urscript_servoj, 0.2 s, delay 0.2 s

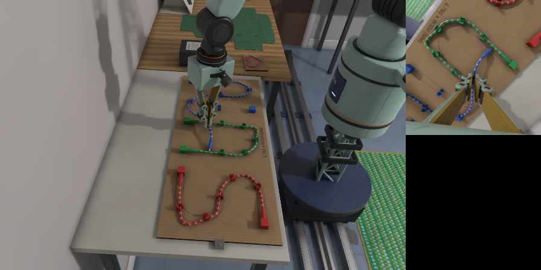R joints -24 45 114 -1 19 -98, 672 290 46, 2 0 -100, 84 55 2, 6. Torso joints 162. Camera 677 1102 757, 0 -72 -70, -100 -4 4
servoj([-0.4260, 0.7876, 1.9965, -0.0125, 0.3399, -1.7137])
rq_move(246)
set_torso([0.162])

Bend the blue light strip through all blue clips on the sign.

servoj([-0.3836, 0.7438, 2.1526, 0.0037, 0.2457, -2.3490])
rq_move(254)
